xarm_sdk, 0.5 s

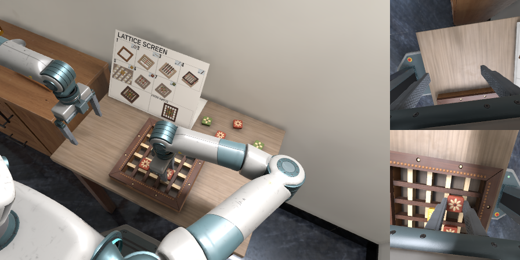R 420 -97 58, 0 0 -100, -100 1 0, 39. L 421 232 138, 0 0 -100, 100 -1 0, 128. Base. Camera 98 -303 940, 51 18 -84, 41 -91 5
right.set_servo_cartesian([419.8, -97.0, 57.8, 179.9, 0.0, -90.3])
right.set_gripper_position(258)
left.set_servo_cartesian([420.8, 231.8, 138.4, 179.9, 0.0, 89.4])
left.set_gripper_position(850)
base.move(0.0, 0.0, 0.0)

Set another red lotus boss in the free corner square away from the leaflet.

right.set_servo_cartesian([420.3, -98.9, 57.1, 179.9, 0.0, -90.3])
right.set_gripper_position(1)
left.set_servo_cartesian([421.1, 229.5, 138.5, 179.9, -0.1, 89.4])
